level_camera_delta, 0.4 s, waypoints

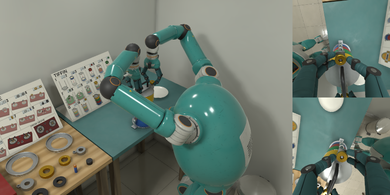R 33 836 1377, 1 100 1, 94 0 -35, 25, tips 0 -22 145, 12 21 146, -12 21 146. L -64 838 1275, 0 100 1, -62 -1 79, 26, tips 0 21 145, 12 -21 147, -12 -21 146. Base. Camera 1945, 0 57 82, 100 0 0

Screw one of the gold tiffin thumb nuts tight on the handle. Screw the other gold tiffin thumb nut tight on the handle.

R500500501499434500503t500498500i500500500m500501500 L500499500500433500503t500501500i500499500m500500500 B500500500
